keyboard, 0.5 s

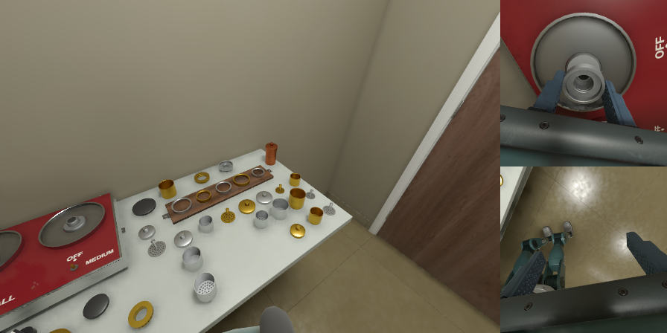R 433 184 197, 0 100 0, 99 0 -11, 110. L -694 450 264, 0 100 0, 7 0 -100, 50. Base. Camera 568, 0 60 80, 100 0 0

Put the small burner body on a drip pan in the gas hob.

L> a1 f17 w1 x10
